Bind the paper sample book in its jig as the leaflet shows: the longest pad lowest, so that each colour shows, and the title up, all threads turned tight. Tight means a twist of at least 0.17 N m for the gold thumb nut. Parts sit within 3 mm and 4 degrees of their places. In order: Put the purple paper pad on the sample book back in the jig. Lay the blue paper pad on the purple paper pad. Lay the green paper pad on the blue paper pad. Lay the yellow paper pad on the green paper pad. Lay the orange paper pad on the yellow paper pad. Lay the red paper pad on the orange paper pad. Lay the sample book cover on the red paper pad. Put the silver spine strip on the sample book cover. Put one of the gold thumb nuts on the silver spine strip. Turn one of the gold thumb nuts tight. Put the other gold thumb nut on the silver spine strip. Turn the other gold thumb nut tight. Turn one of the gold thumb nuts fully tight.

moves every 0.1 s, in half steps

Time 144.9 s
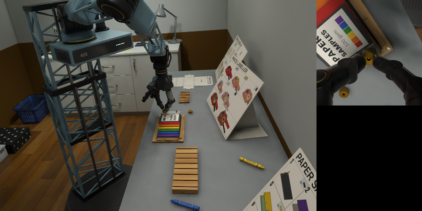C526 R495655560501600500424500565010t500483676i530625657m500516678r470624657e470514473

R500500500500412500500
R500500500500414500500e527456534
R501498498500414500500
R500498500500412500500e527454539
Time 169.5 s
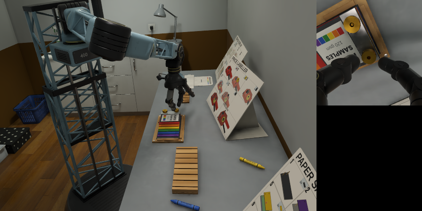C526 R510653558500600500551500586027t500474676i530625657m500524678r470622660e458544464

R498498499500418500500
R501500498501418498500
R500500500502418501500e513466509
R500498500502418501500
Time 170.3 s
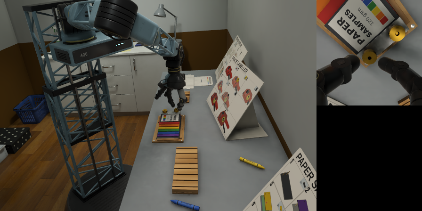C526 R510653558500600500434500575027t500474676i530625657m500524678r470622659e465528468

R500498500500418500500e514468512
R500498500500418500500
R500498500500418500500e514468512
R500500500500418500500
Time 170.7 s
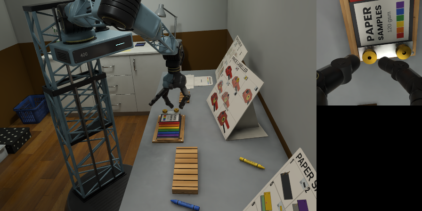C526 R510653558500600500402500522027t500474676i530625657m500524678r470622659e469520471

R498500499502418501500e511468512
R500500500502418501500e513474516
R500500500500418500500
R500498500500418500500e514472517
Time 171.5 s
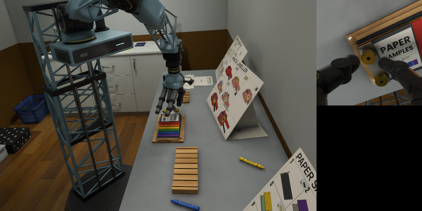C526 R510653558500600499447500415027t500474676i530625657m500524678r470622659e475508479

R500498500500468500500
R498498499500486500500
R497502500502490501500e513478519
R497504503502490501500e532446549
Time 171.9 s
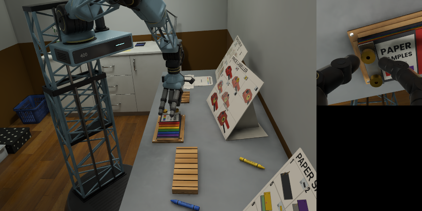C526 R510654558499600500459500409027t500474676i530625657m500524678r470622659e477505481

R500500500500490500500e542420574
R501498498500490500500e546414590
R497500500500488500500e550416604
R498498499500488500500e550420617
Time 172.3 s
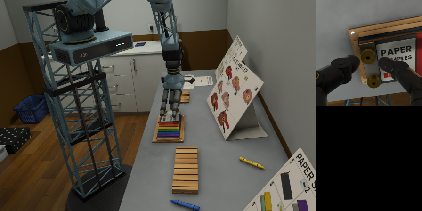C526 R509654559500600500467500406027t500474676i530625657m500524678r470622659e487487500

R504494498500490500500e543426622
R503496500499490502500e538442615
R500498500499488502500e535456610
R501496498500488500500e527462606
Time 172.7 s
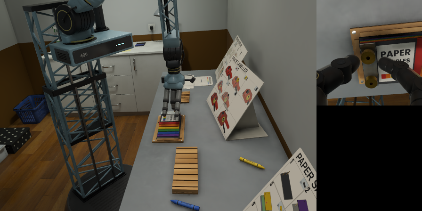C526 R510654558500600500475500403027t500474676i530625657m500524678r470622659e495475524

R501496498500490500500e522472591
R500498500497490500500e518482574
R501498498497488500500e515488566
R501498498500488500500e509490553
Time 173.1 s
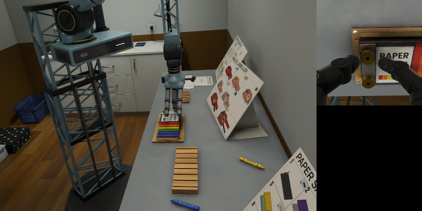C526 R510653558500600500483500401027t500474676i530625657m500524678r470622659e499470541

R500498500500490500500
R497500500500490500500e508498531
R498500499500492500500e506498526
R500500500e502500513
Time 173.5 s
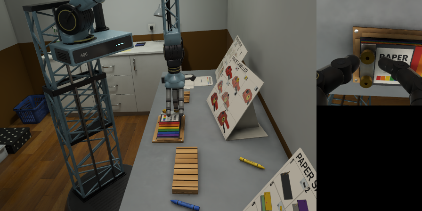C526 R510653558500600500490500401027t500474676i530625657m500524678r470622659e500469547

Re500500506
Re500500503
R499500502e500500500
Re500500500
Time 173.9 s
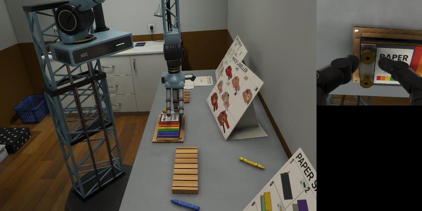C526 R510653558500600500489500401027t500474676i530625657m500524678r470622659e500469548

Rr500503497
R499502502t500504500m500497500
R498506506t500505500m500495500
R495506506r500503497e506506502
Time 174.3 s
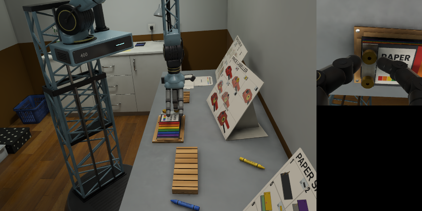C526 R510654559500600500489500401021t500477676i530625657m500521678r470621660e500469547

R497504503t500505500m500495500e505502515
R499508502t500505500m500495500e506508505
R498516499t500503499i500499501m500496499r500503497e509518489
R500516497500520500500t500501500i500499500m500499500r500504496e507518480
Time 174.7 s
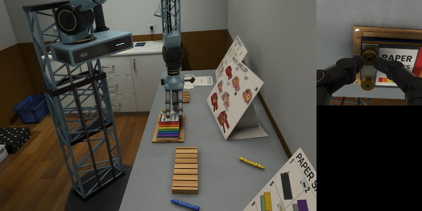C526 R509656559500600500488500401010t500481675i530625657m500515676r470620661e502471548

R502510501500554500500t500501500m500499500r500504496e499514462
R500508503500576500500t500504499i500498501m500494499r500502498e491518440
R500508500500586500500i500499501m500494499r500499500e487522423
R500508500501594498500i500499501r500499501
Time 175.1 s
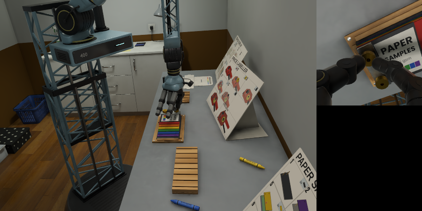C526 R509656559500600499436499424009t500482675i530618663m500514676r470617664e500473538

R500508503501596498500t500504498i500499501m500494499r500499501
R502508501503594500500t500505498i500497502m500493498r500499501
R502508501503592500500t500506498i500496503m500492498r500497502
R500508500500590500500i500496503m500491497r500496503
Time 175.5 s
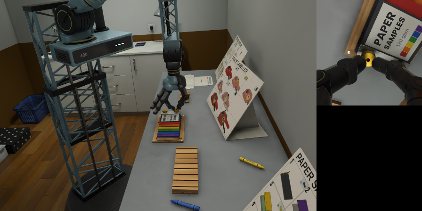C526 R509656559500600500401500483007t500484674i530615665m500514676r470614666e496477524

R500508500500588500500t500506498i500494504m500490497r500496503e487530444
R500508500500588500500t500506498i500494504m500489497r500494504e486530443
R501508498501588498500i500494504r500495503
R501508498500588497500i500493504
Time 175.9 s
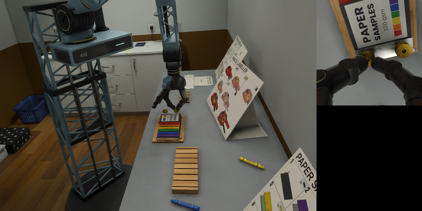C526 R509656559500600500412500547003t500486674i530608670m500513676r470608670e493481513

R501510498500588500500r500496503
R501510496500588500500i500495503r500494504
R501510496500586500500t500503499i500495503m500491497r500495503e487532457
R500510494500586500500i500495502r500501499e486534458
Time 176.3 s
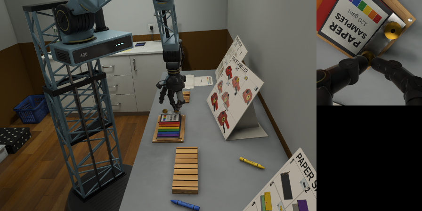C526 R510656559500600500459500591003t500486674i530601674m500513676r470603673e490486505

R500510494500584500500i500497501m500492497r500501499e487532463
R497510495500584500500i500498501r500499500e488532465
R497510495499586502500i500496502r500497502e489532464
R497510495499586502500m500490497r500496502e488532465
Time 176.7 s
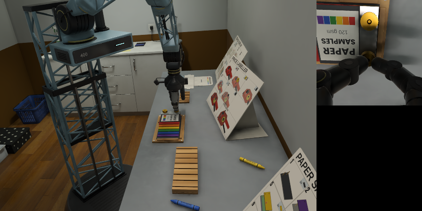C526 R510656559500600500521500598003t500486674i530597676m500513676r470603673e487491498

R495510496499584502500t500503499i500498501e488532465
R495510496500584500500i500499500r500499500e486532467
R494510495500584500500t500504499i500499500r500498501e486532470
R493510496499584502500m500489496r500497501e488534471
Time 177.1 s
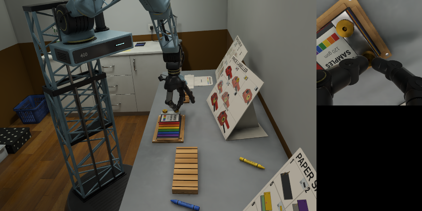C526 R510656559501600500575499567003t500487674i530595676m500513676r470600674e484496492

R494510498499584502500e488536471
R494510498499584502500e488536471
R494510498499586502500t500502499m500490497r500497501e486536470
R494510498499586502500m500491497
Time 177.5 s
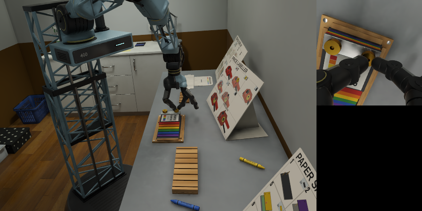C526 R510656559500600500600500509003t500487674i530594676m500513676r470596676e480502486

R493510499500584500500
R493510499500584500500e485538474
R493510499502584501500t500503499m500489496e482540471
R493510499502584501500e484540476
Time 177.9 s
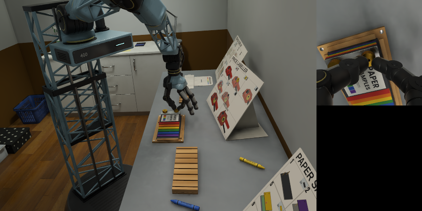C526 R510656558501600500586499448003t500487673i530594676m500513676r470595676e477507480

R494510500499584502500e485540474
R494510500499584502500
R494510500502584501500
R494510500502584501500e481540476
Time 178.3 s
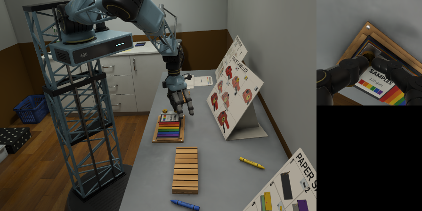C526 R510656558500600500539500408003t500487673i530594676m500513676r470595676e473514476

R496510502500584500500e484544478
R496506502499568502500e489534485
R496496502499536502500
R497492503500494500500
